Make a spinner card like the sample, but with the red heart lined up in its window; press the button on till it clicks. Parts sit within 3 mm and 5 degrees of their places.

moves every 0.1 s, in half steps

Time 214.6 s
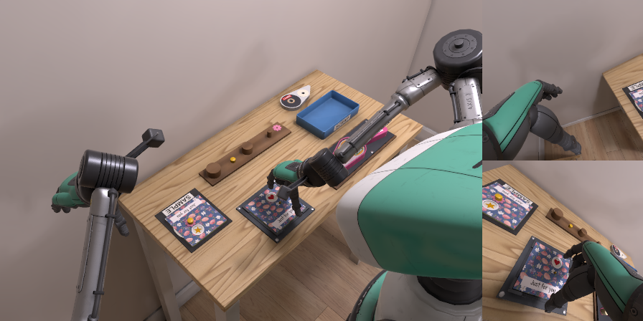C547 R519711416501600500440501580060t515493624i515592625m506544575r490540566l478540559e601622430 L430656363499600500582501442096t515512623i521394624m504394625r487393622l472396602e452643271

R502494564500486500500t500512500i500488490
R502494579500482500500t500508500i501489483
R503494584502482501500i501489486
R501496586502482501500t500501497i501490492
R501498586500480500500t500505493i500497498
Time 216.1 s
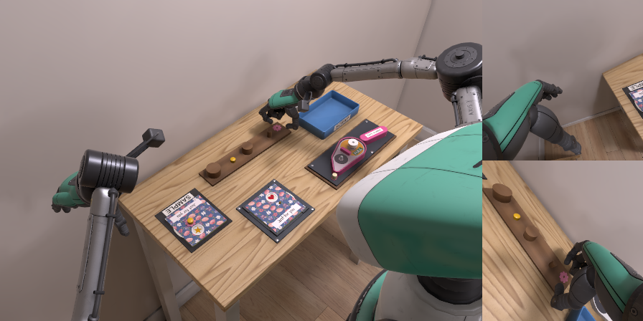C547 R519713484500600499408500539024t516519606i517572608m506544574r490540567l479539560e605629430 L430656364499600500582501442096t515512623i521394624m504394625r487393622l472396602e452643271

R501510552500488500500
R502506533502492501500t500501500
R500502514
hold
hold
hold
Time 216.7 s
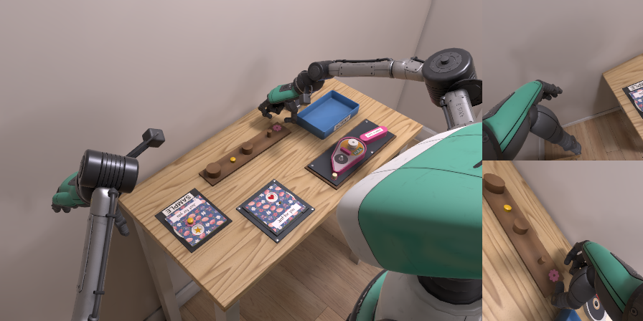C547 R519714490500600500406500534022t517521607i517572608m506544574r490540567l479539560e600633432 L430656364499600500582501442096t515512623i521394624m504394625r487393622l472396602e452643271

R500510500
R500522500e486500503
R498526499
R497524501
R500524500
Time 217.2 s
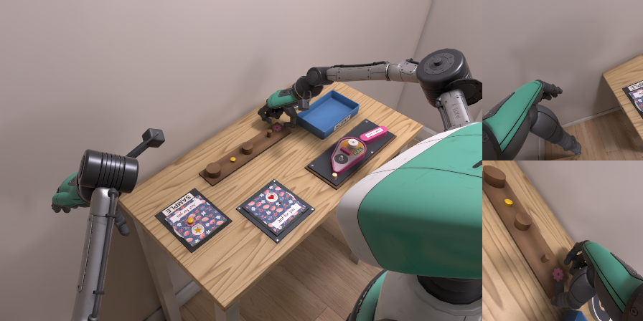C547 R519719490500600500406500534022t517521607i517572608m506544574r490540567l479539560e597634432 L430656364499600500582501442096t515512623i521394624m504394625r487393622l472396602e452643271

R500520500
R500512500
hold
hold
Rt500503500i500498500
Rt501505500i501495500
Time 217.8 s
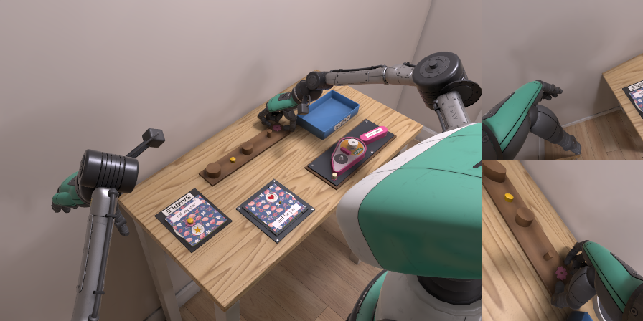C547 R519722490500600500406500534021t516522607i517572607m506544574r490540567l479539560e597636432 L430656364499600500582501442096t515512623i521394624m504394625r487393622l472396602e452643271

hold
Ri500495501
Rt500502500i500495501
Ri500495500
Rt500502500i501495500
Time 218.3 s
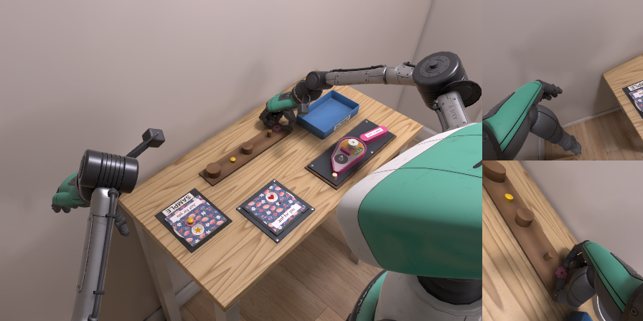C547 R519722490500600500406500534012t517527607i518564608m506544574r490540567l479539560e597636432 L430656363499600500582501442096t515512623i521394624m504394625r487393622l472396602e452643271

Rt501503500i501495500
Rt500500499i500499500
Rt500502498i500498498m500500499r500500498l500500499
Rt500504498i501496498m500500497r500500497l500500497
R500496500i501496498
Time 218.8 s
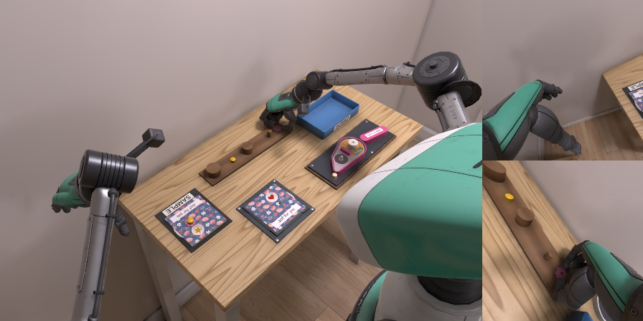C547 R519722490500600500406500534011t518527606i518563608m506544573r490540565l479539559e597636432 L430656364499600500582501442096t515512623i521394624m504394625r487393622l472396602e452643271

R500490500m500500497r500500497
R500486500m500500497r500500497l501501497
R501488498m500500497
R500492500m500500497r500500497
Rm500500497r500500497l500501498
